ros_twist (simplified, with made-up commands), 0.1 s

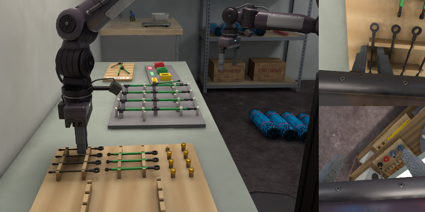R 352 -148 81, 0 0 -100, 0 100 0, 110. L 301 685 42, 0 0 -100, -68 73 0, 18. Base. Camera -298 1130 412, 59 -73 -35, -78 -63 0

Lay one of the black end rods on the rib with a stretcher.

right_twist: {linear: {x: 0.000, y: 0.000, z: 0.000}, angular: {x: 0.00, y: 0.00, z: 0.00}}
right_gripper: {position: 0.110}
left_twist: {linear: {x: 0.000, y: 0.000, z: 0.000}, angular: {x: 0.00, y: 0.00, z: 0.00}}
left_gripper: {position: 0.000}
cmd_vel: {linear: {x: 0.000, y: 0.000}, angular: {z: 0.00}}
